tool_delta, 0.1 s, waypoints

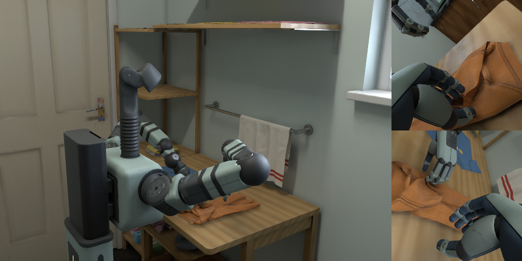R 116 599 1333, 1 100 -1, -7 1 100, 30, tips 12 18 105, 18 61 105, 3 61 105, -11 61 102. L 10 686 1456, 16 98 -11, -83 19 53, 25, tips 13 -21 104, 17 -58 105, 4 -59 105, -11 -59 102. Base. Camera 726, 0 25 97, 100 -1 0

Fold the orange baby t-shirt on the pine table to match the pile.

R500500500t500500500i500499500m500499500r500499500 L494508473488498489503t500502500i500498500m500498500r500498500 B500500500
